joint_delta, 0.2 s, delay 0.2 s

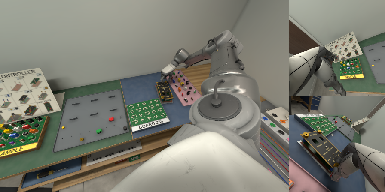R joints 61 82 -116 56 -4 65 52, 523 -614 59, -1 0 -100, 30 95 -1, 5, tips 17 35 122, 19 65 123, 6 47 77, -11 43 69. L joints 52 73 -16 126 73 -100 54, 579 344 418, 0 0 -100, -100 0 0, 104, tips 9 10 133, 25 -112 135, 6 -113 135, -11 -113 131. Torso joints 822. Base. Head -39 48. Camera 116 -52 638, 51 -42 -75, -63 -77 0

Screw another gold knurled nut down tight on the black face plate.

R472633544808654046728495t501510497i502489495m500500495r500501495 L501499499499499500499500 B500500500 E501500
